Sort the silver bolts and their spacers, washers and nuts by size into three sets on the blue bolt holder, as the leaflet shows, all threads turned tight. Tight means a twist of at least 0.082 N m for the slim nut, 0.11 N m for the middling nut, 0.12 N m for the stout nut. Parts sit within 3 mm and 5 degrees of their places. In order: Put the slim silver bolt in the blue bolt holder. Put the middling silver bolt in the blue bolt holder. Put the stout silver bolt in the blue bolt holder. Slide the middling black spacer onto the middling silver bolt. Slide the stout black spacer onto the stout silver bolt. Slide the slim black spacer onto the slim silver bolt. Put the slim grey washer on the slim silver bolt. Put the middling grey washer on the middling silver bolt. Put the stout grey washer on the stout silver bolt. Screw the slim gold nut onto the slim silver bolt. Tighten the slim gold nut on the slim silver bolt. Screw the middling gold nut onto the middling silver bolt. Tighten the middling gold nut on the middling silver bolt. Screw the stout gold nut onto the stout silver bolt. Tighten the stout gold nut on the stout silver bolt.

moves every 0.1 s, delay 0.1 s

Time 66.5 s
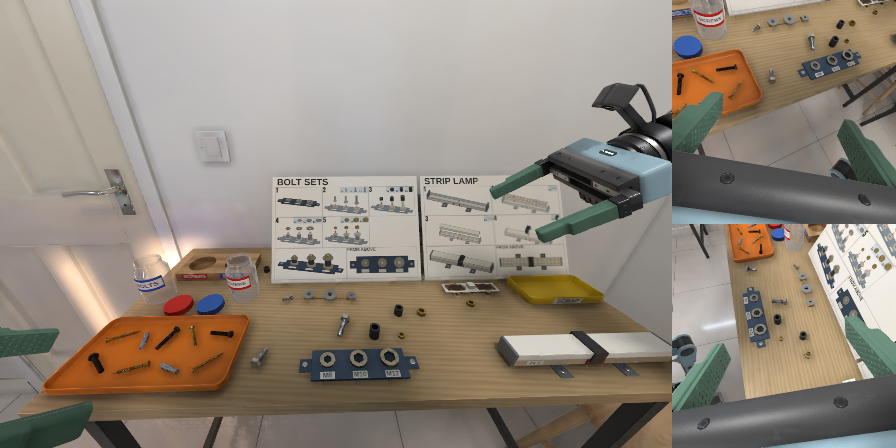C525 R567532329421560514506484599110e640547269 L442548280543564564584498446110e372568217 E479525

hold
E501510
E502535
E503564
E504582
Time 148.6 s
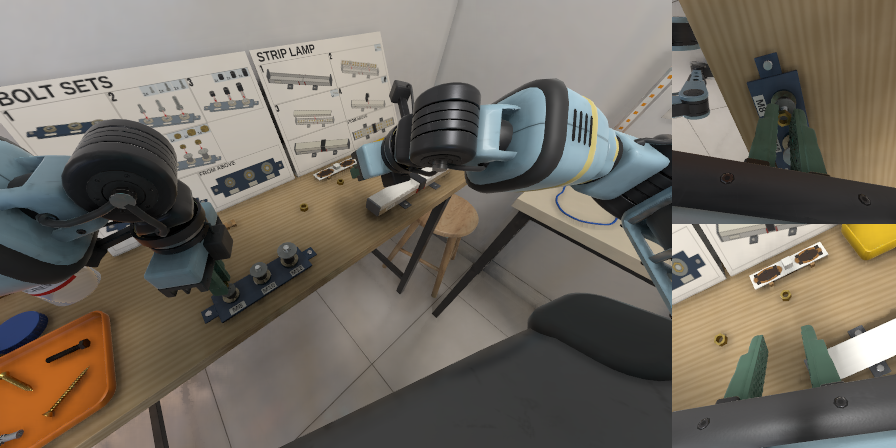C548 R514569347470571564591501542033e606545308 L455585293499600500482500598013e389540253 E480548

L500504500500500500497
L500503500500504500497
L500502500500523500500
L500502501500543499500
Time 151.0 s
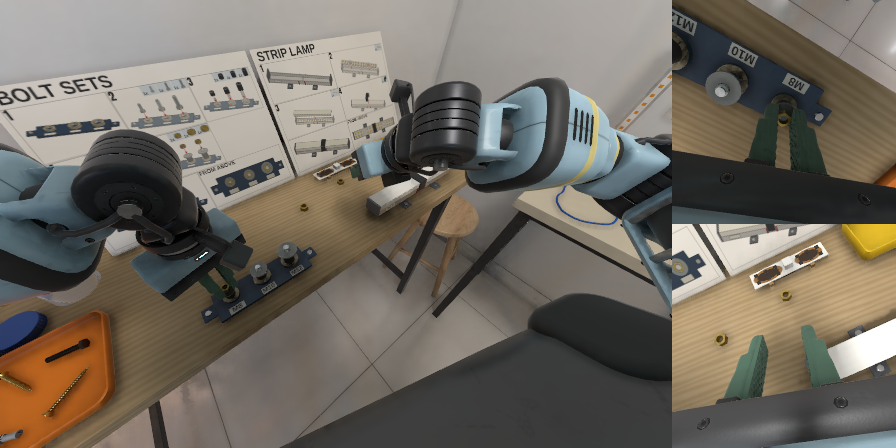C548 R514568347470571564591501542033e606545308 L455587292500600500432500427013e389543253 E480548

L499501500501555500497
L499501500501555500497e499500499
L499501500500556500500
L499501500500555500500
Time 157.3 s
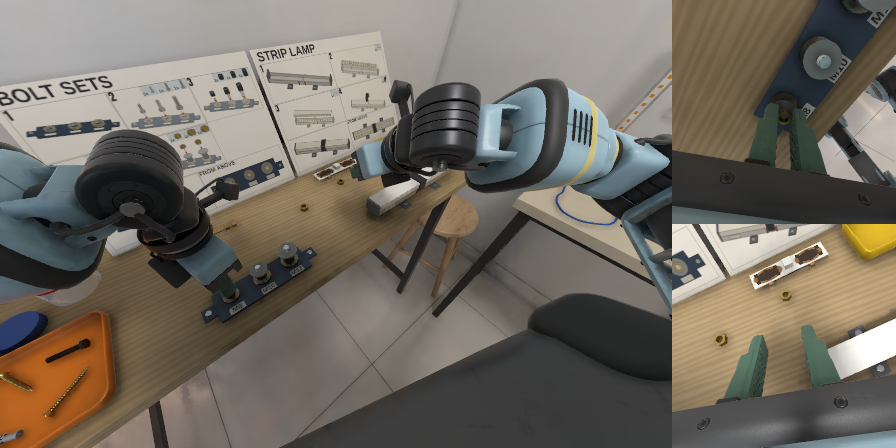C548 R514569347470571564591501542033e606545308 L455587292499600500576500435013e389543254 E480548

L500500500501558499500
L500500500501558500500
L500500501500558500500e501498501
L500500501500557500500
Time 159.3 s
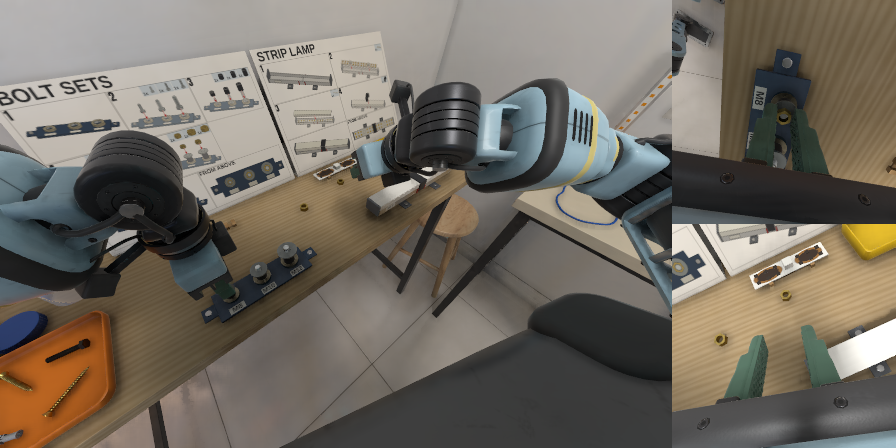C548 R514568347470571564591501542033e606545308 L455587293500600500441500580021e389544253 E480548

hold
L500500500500496500500
L500500500500475500500
L500500500499454500500e500497500
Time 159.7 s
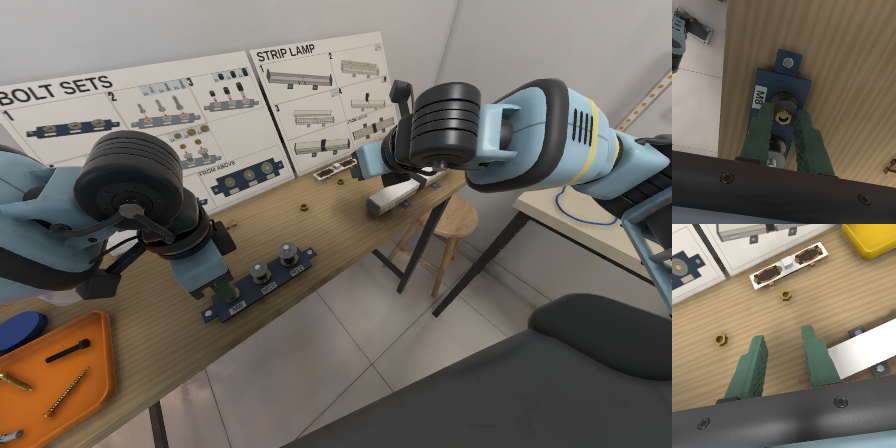C548 R514568347470571564591501542033e606545308 L455587293500600500435500576022e389544253 E480548

L500500500499445500500
L500500500500442501500
L500500500500442501500
L500500500499442500500
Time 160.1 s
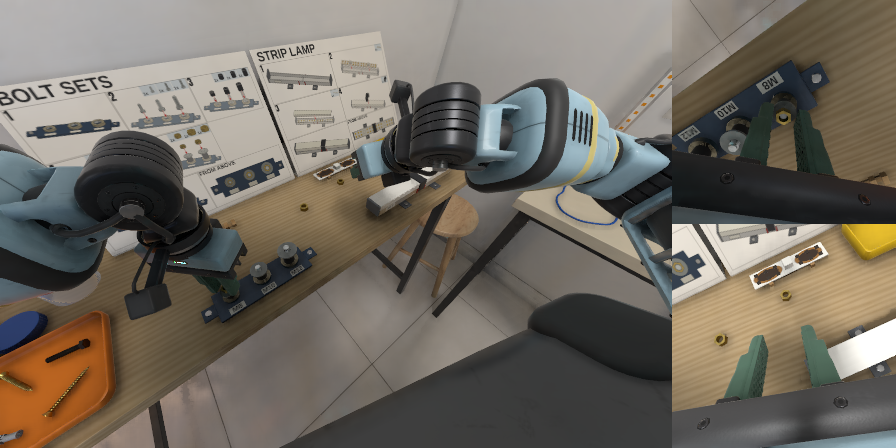C548 R514568347470571564591501542033e606545308 L455587292499600500400499503022e389543253 E480548

L500500500499442500500
L500500500500442500500e500497500
L500500500500443500500
L500500500499443500500
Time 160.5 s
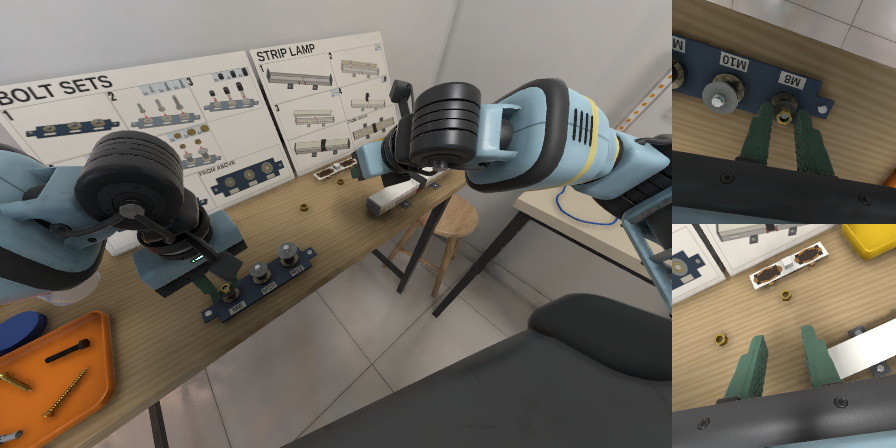C548 R514568347470571564591501542033e606545308 L455587293500600501434500425022e389543253 E480548

L500500500499442500500
L500500500500442500500
L500500500500442501500e500497500
L500500500499442500500
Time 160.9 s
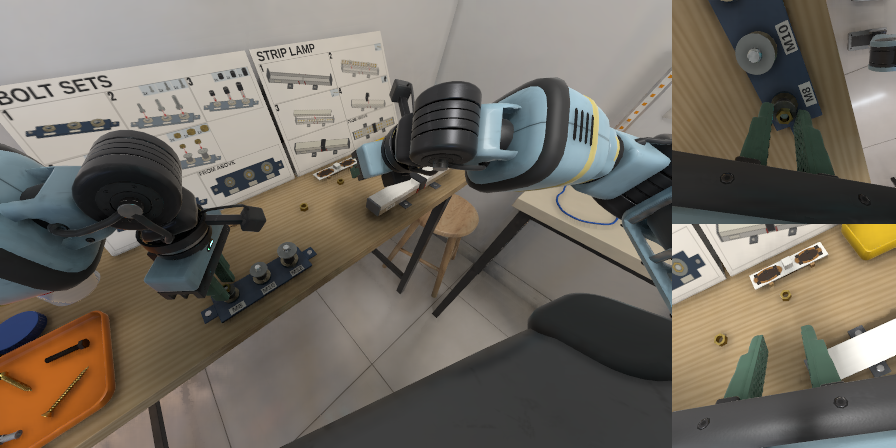C548 R514568347470571564591501542033e606545308 L455587292500600500514501401022e389543253 E480548

L500500500499442500500
L500501500499442500500
L500500500500442501500
L500500500500442501500e500496500
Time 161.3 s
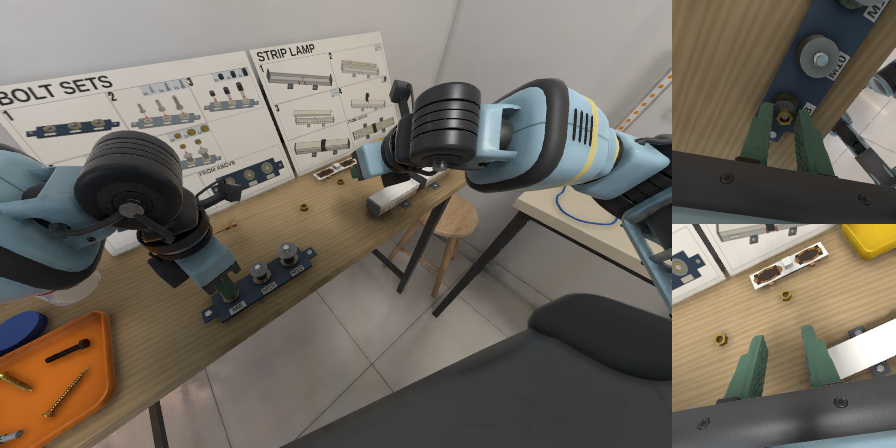C548 R514568347470571564591501542033e606545308 L455587293500600500585500447022e389543253 E480548

L500500500499443500500
L500500500499442500500
L500500500499442500500
L500500500500442501500
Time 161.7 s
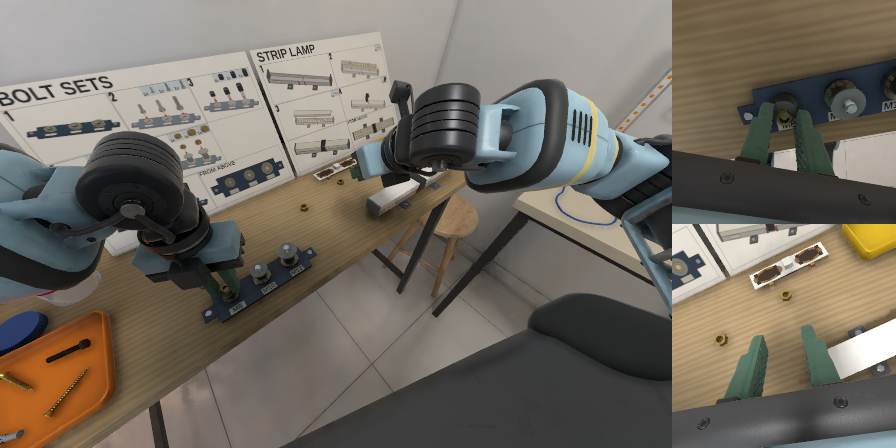C548 R514569347470571564591501542033e606545308 L455587293500600500595500532022e389542253 E480548

L500500500499443501500
L500500500499446500500e500496500
L500500500500466500500
hold
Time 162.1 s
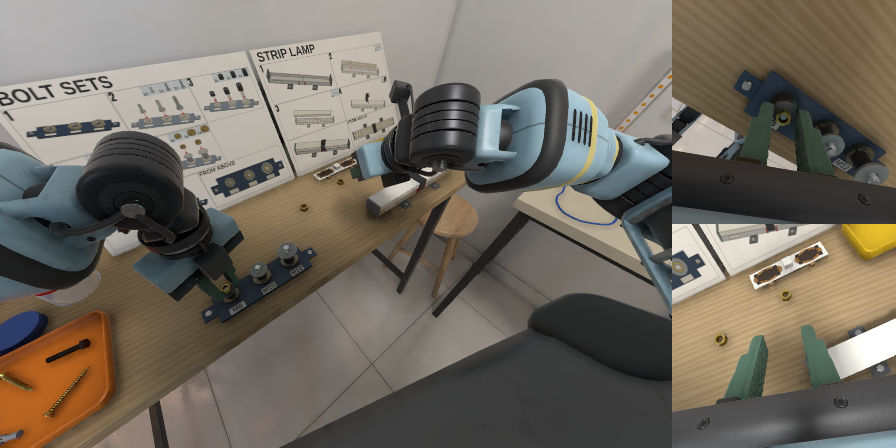C548 R514569347470571564591501542033e606545308 L455587293500600500543500590022e389542253 E480548

hold
hold
L500500500500500500488
hold
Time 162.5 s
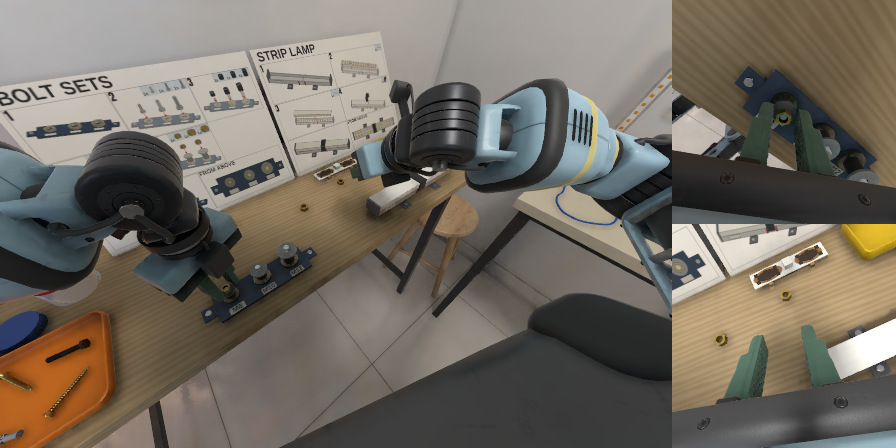C548 R514569347470571564591501542033e606545308 L455587293500600500540500592020e389541253 E480548

hold
hold
L500500500500513500500
L501500500500536500500
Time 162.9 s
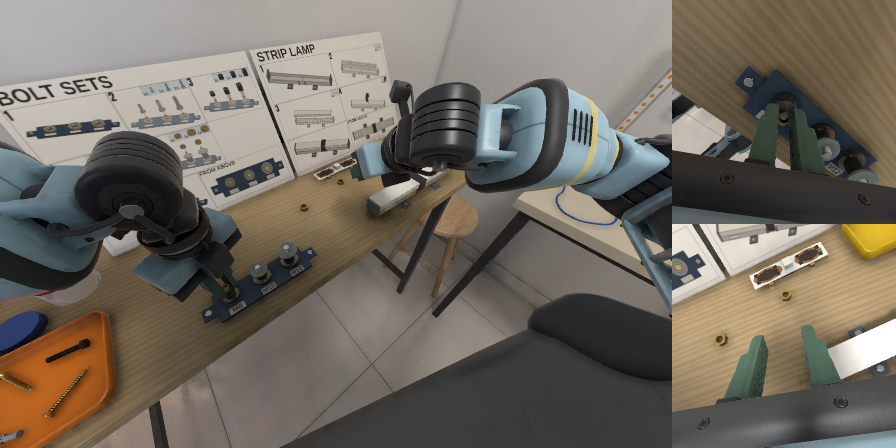C548 R514569347470571564591501542033e606545308 L455587293500600500542500591013e389541253 E480548

L501499500500552500500
L501499500501557499500
L500500500501558499500e499500499
L500500500501558500500
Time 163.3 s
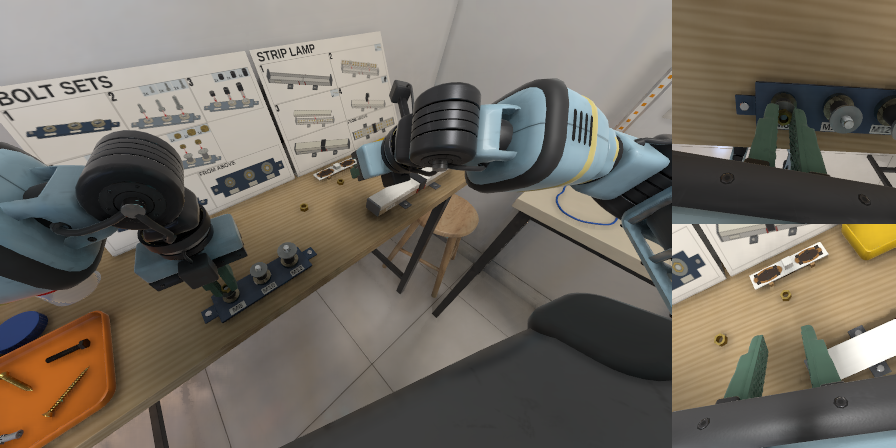C548 R514569347470571564591501542033e606545308 L455587293500600500593500537013e389542253 E480548

L500500500500558500500
L500500500500558500500
L500500500500558499500e500499500
L500500500501558499500
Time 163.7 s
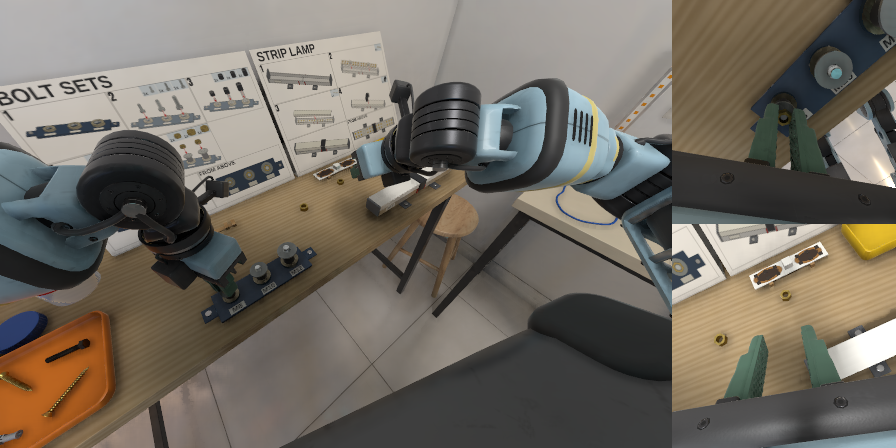C548 R514568347470571564591501542033e606545308 L455587293499600500588501452013e389542254 E480548

L500500500501558499500
L500500500501557500500
L500500500501557500500e500499500
L500500500500558500500
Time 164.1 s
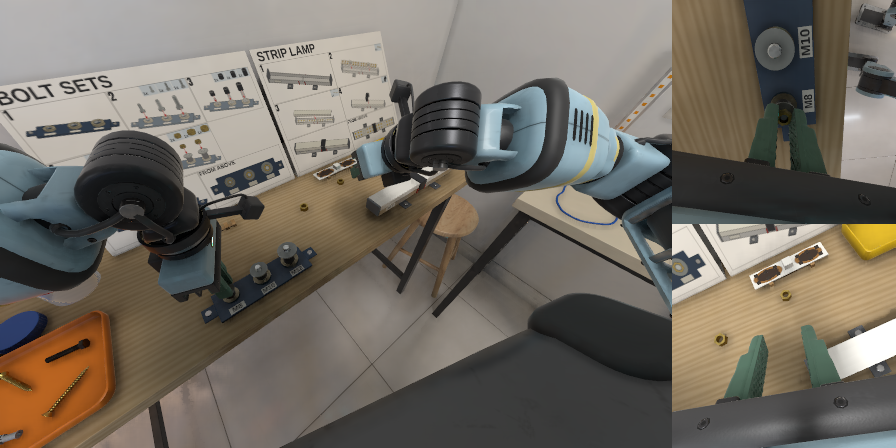C548 R514568347470571564591501542033e606545308 L455587292499600500520501402013e389543254 E480548

L500500500500558500500
L500500501501558499500
L500500501501558499500e499499499
L500500501501558500500
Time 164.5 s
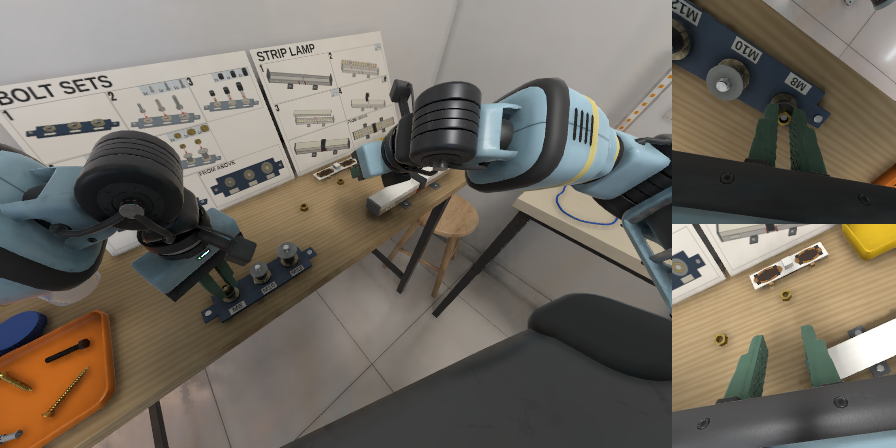C548 R514568347470571564591501542033e606545308 L455587292500600500438500422013e389543254 E480548

L500500501501558500500
L500500500500558500500
L500500500500557500500e500499500
L500500500501558500500
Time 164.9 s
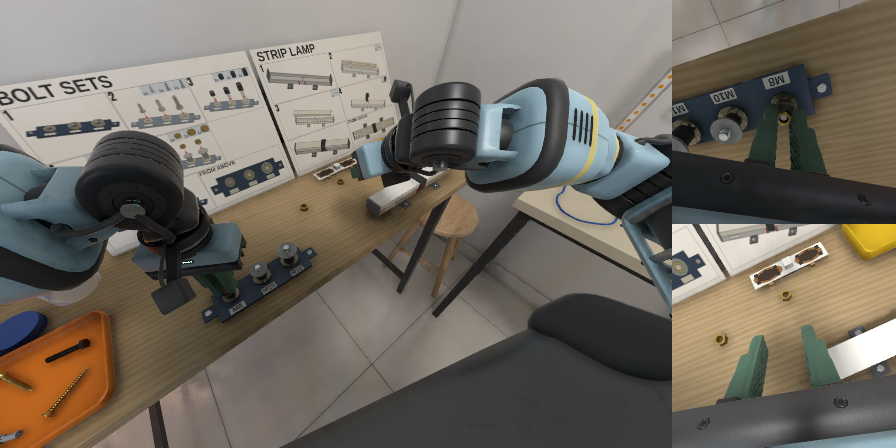C548 R514568347470571564591501542033e606545308 L455587292499600500400499498013e389543254 E480548

L500500500501558499500
L500500500500558499500
L500500500500545500500e501498501
L501500500500521500500
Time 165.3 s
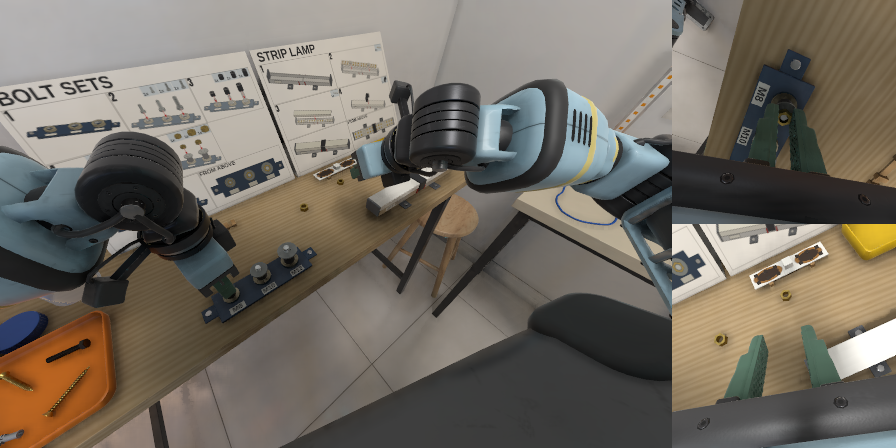C548 R514569347470571564591501542033e606545308 L455587293500600500432500573013e389544253 E480548

hold
hold
L500500500500500500510
L500500500500500500508
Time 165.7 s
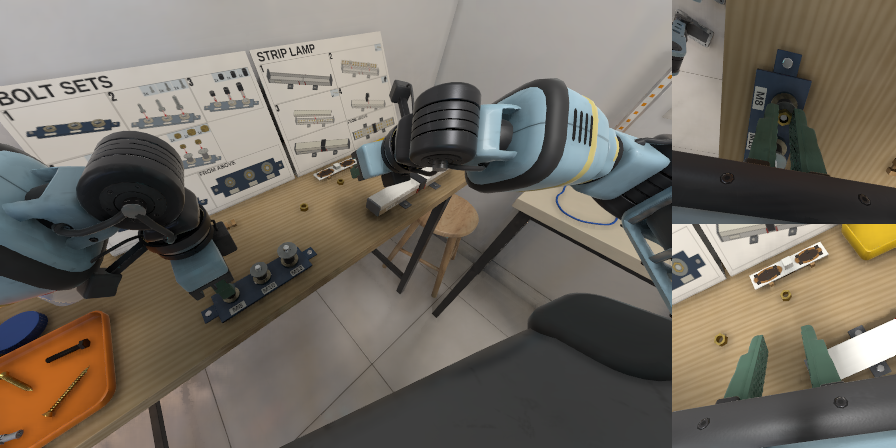C548 R514568347470571564591501542033e606545308 L455587292500600500440500580013e389543254 E480548

hold
hold
L500500500500496500500
L500500500500476500500
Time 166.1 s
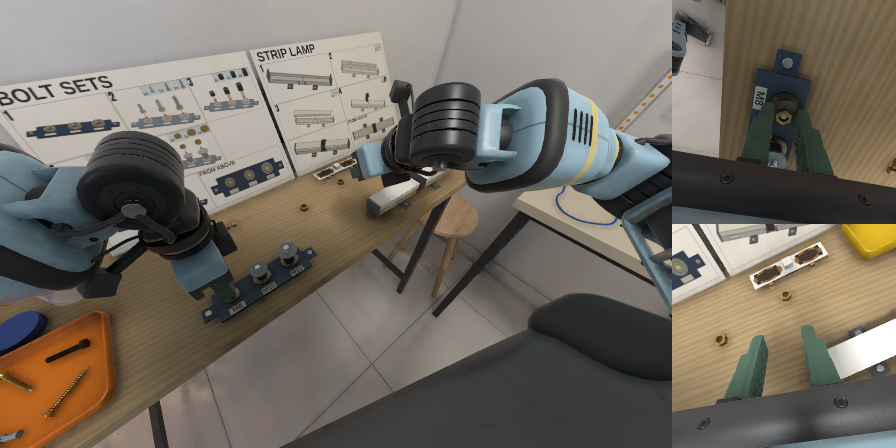C548 R514568347470571564591501542033e606545308 L455587292500600500439500580021e389543254 E480548

L500500500500455500500
L500500500500444500500
L500500500500442500500
L500500500499442501500e501497501
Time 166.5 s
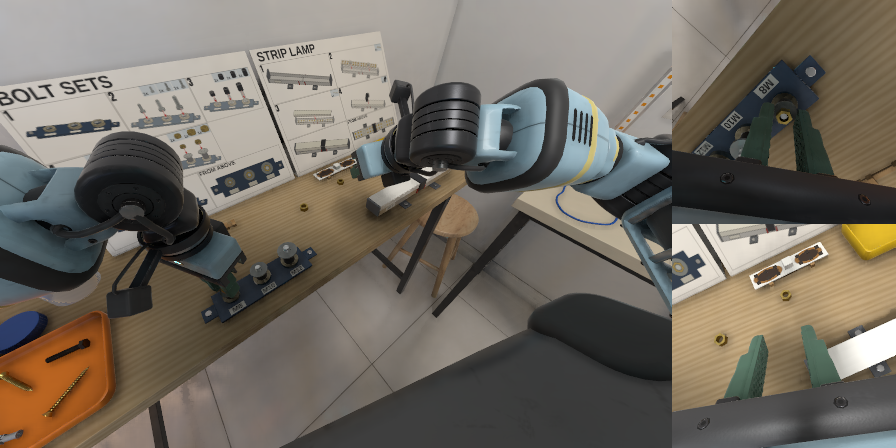C548 R514568347470571564591501542033e606545308 L455587292500600501403500524021e389543253 E480548

L500500500499443500500
L500500500500443500500
L500500500499442500500
L500500500499442500500
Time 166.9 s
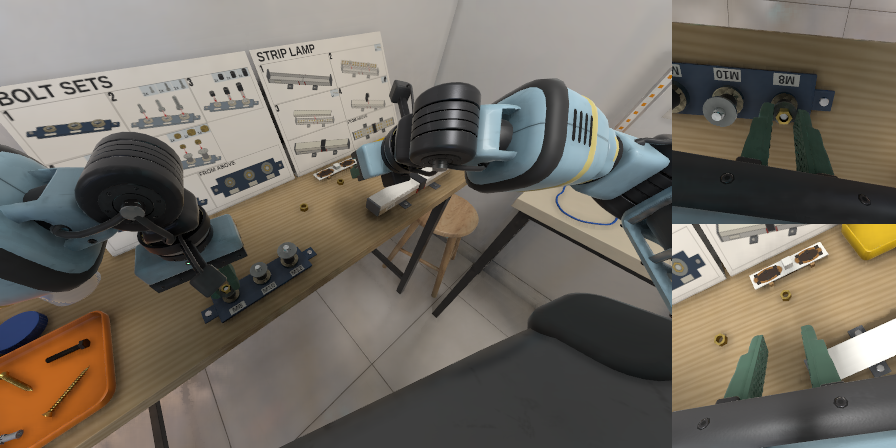C548 R514569347470571564591501542033e606545308 L455587292500600500419500442021e389543253 E480548

L500500500500442500500
L500500500500442501500e501496501
L500500500499442500500
L500500500499442500500
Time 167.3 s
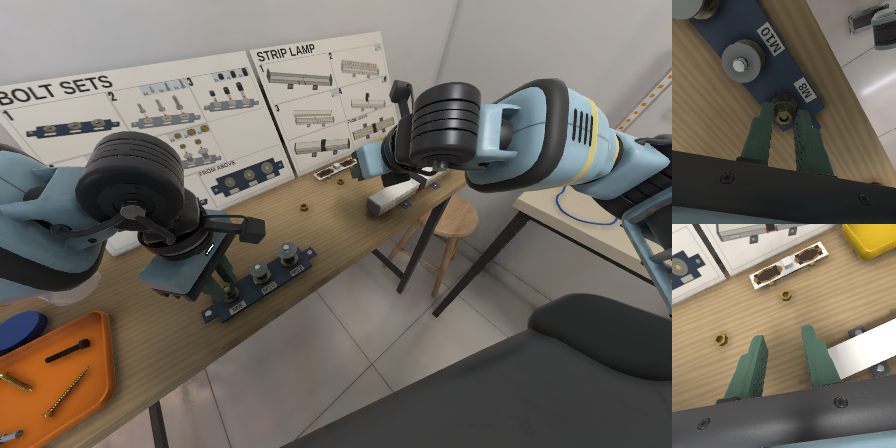C548 R514568347470571564591501542033e606545308 L455587293499600500493500400021e389543254 E480548

L500500500499442500500
L500500500500442501500
L500500500500443501500
L500500500500443500500e499497499
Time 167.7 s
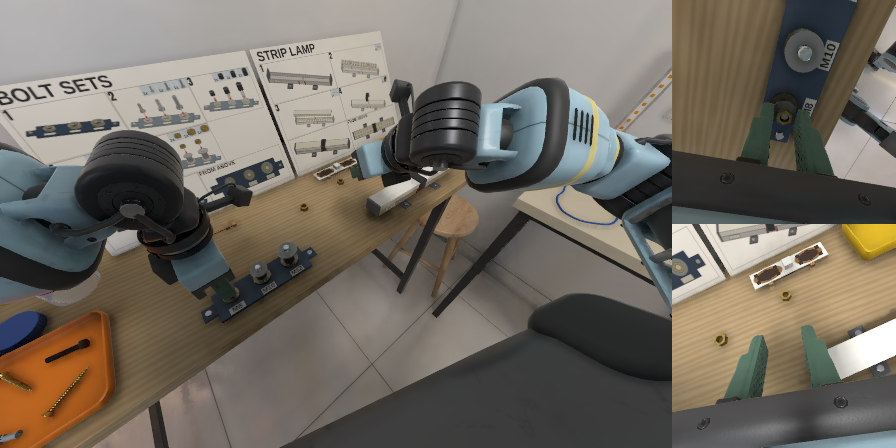C548 R514568347470571564591501542033e606545308 L455587292499600500572501430021e389543254 E480548

L500500500499442500500
L500500500499442500500
L500501500499442500500
L500500500500442501500
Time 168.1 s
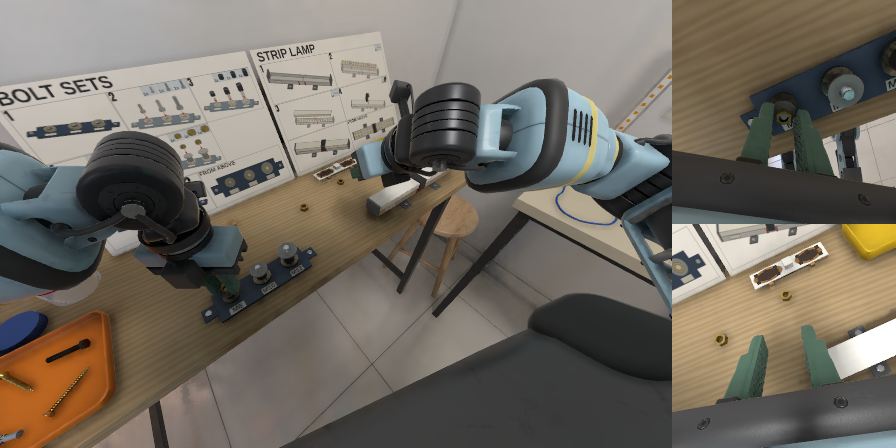C548 R514569347470571564591501542033e606545308 L455587293500600500600500510021e389542253 E480548

L500500500500442501500
L500500500499443500500e500496500
L500500500499446500500
L500500500500466500500
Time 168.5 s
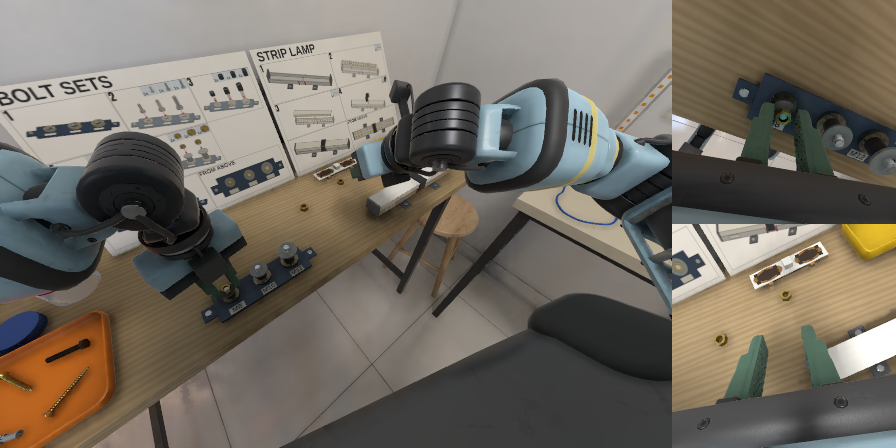C548 R514569347470571564591501542033e606545308 L455587293500600500557500582021e389542253 E480548

L500500500500488500500
hold
hold
L500500500500500500489
